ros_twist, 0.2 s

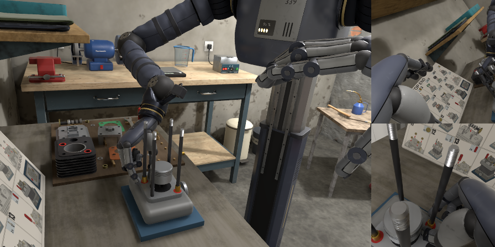R 521 -76 935, 10 45 -88, 98 -21 0, 9, tips 15 30 124, 15 64 126, 6 44 74, -10 41 65, -22 39 59. L 594 259 1190, 3 -64 -76, -4 76 -65, 96, tips 15 12 123, 21 -106 124, 4 -106 125, -13 -107 122, -28 -104 102. Base. Camera 895 335 1286, -72 -58 -36, -65 76 7

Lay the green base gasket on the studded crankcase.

right_twist: {linear: {x: -0.007, y: -0.012, z: 0.034}, angular: {x: 0.00, y: 0.00, z: 0.00}}
right_gripper: {position: 0.009}
right_thumb: {thumb_x: 0.000, thumb_y: 0.000, thumb_z: 0.000}
right_index: {index_x: 0.000, index_y: 0.000, index_z: 0.000}
right_middle: {middle_x: 0.000, middle_y: 0.000, middle_z: 0.000}
right_ring: {ring_x: 0.000, ring_y: -0.005, ring_z: 0.004}
right_little: {little_x: 0.000, little_y: 0.000, little_z: 0.000}
left_twist: {linear: {x: 0.000, y: 0.000, z: 0.000}, angular: {x: 0.00, y: 0.00, z: 0.00}}
left_gripper: {position: 0.096}
left_thumb: {thumb_x: 0.000, thumb_y: 0.000, thumb_z: 0.000}
left_index: {index_x: 0.000, index_y: 0.000, index_z: 0.000}
left_middle: {middle_x: 0.000, middle_y: 0.000, middle_z: 0.000}
left_ring: {ring_x: 0.000, ring_y: 0.000, ring_z: 0.000}
left_little: {little_x: 0.000, little_y: 0.000, little_z: 0.000}
cmd_vel: {linear: {x: 0.000, y: 0.000}, angular: {z: 0.00}}
